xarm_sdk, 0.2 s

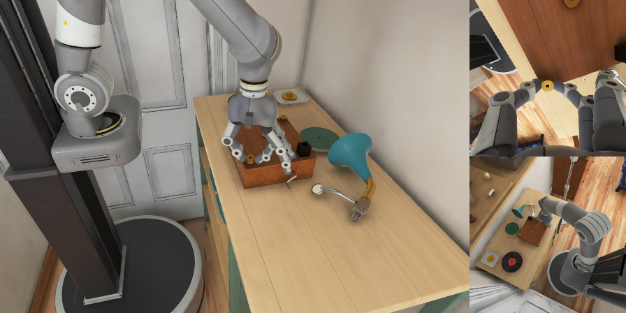R 447 -192 100, 1 -1 -100, 92 -39 1, 20, tips 0 -23 176, 30 103 174, 0 20 177, -30 95 176. Base. Camera 282 -742 550, 17 77 -62, 98 -21 1
arm.set_servo_cartesian([447.3, -192.2, 100.3, 179.5, 0.3, 66.9])
arm.set_gripper_position(113)
arm.move_thumb(0.0, -23.4, 175.9)
arm.move_index(30.3, 102.5, 173.7)
arm.move_middle(0.0, 20.2, 177.4)
arm.move_ring(-30.3, 95.2, 175.9)
base.move(0.0, 0.0, 0.0)

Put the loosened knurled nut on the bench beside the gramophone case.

arm.set_servo_cartesian([447.3, -192.3, 101.2, 179.6, 0.3, 66.4])
arm.set_gripper_position(31)
arm.move_thumb(0.0, -13.7, 172.5)
arm.move_index(30.3, 108.0, 169.9)
arm.move_middle(0.0, 7.8, 172.8)
arm.move_ring(-30.3, 94.9, 176.1)
